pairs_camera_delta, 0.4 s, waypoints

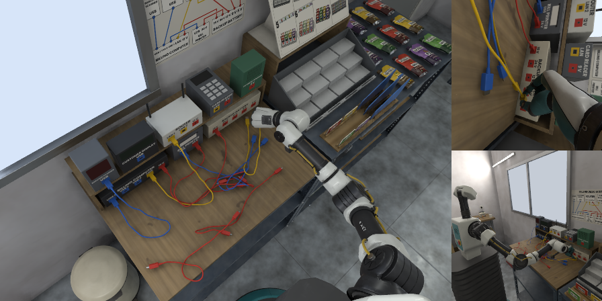R 132 -128 1334, -4 -25 97, -100 4 -3, 1, tips 15 35 124, 18 59 126, 7 44 65, -10 41 57, -21 41 52. Base. Camera 1967, 5 -50 -86

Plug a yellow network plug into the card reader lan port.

position x=-3 y=-29 z=-98 rotation rx=+0.1 ry=+0.7 rz=-9.8 grip=-1 thumb thumb_x=+3 thumb_y=+17 thumb_z=-6 index index_x=+1 index_y=-18 index_z=-7 middle middle_x=+0 middle_y=+1 middle_z=-3 ring ring_x=-1 ring_y=+3 ring_z=-2 little little_x=+0 little_y=+0 little_z=-1 | base forward=+0 left=+0 turn_left=+0.0
